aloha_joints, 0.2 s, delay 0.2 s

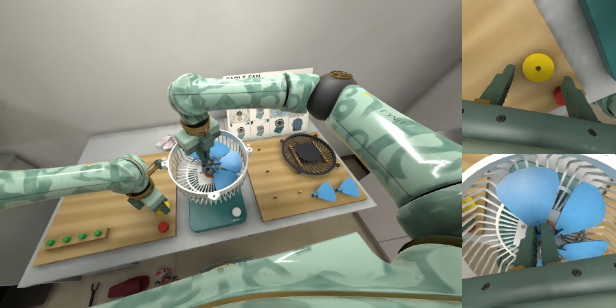R joints 91 12 -89 94 121 -111 -92, 438 2 977, -1 -1 -100, 50 -87 0, 8. L joints 85 45 -109 119 92 -84 56, 373 183 843, 0 0 -100, -74 -67 0, 66. Torso joints 337. Base. Camera 139 -16 1366, 59 -13 -79, -22 -98 0
[1.477, 0.783, -1.901, 2.077, 1.607, -1.464, 0.977, 0.60, 1.587, 0.211, -1.547, 1.649, 2.108, -1.937, -1.599, 0.07, 0.337, 0.000, 0.000, 0.000]

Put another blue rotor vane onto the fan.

[1.477, 0.783, -1.901, 2.077, 1.607, -1.464, 0.977, 0.60, 1.586, 0.210, -1.547, 1.648, 2.108, -1.937, -1.600, 0.21, 0.337, 0.000, 0.000, 0.000]
